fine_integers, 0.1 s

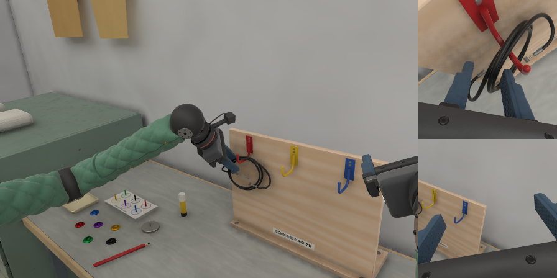R 746 -336 1313, 84 54 -7, 53 -76 38, 110. L 855 162 1095, 65 -7 -76, -54 -75 -39, 34. Camera 281 -494 1508, 56 75 -36, 78 -62 -7
74552,-33644,131286,-19569,-10349,-20504,11000,85546,16181,109498,-25924,10168,-9949,3415

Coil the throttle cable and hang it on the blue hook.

74535,-33650,131293,-19572,-10372,-20495,11000,85596,16168,109558,-25945,10052,-9913,15
